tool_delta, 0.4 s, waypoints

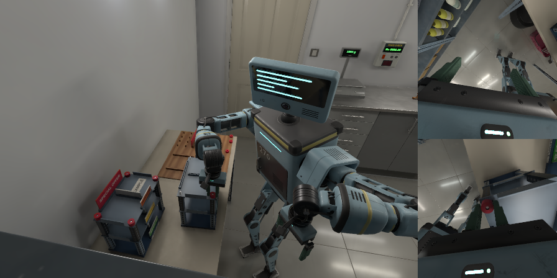R 14 770 664, 0 100 0, -98 0 19, 27. L 276 714 410, 0 100 0, -37 0 93, 110. Base. Camera 1032, 0 58 82, 100 0 0

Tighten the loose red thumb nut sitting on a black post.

R500500504500500603474 L500500500 B500500500
